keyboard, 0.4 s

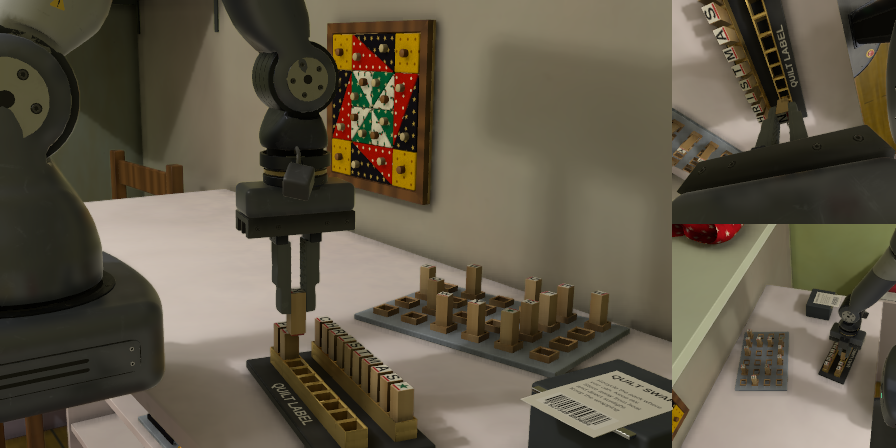R -39 252 788, 0 100 1, -93 0 -37, 15. Base. Camera 351, 0 21 98, 100 -1 0

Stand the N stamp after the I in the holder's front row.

> f27 w1 x15
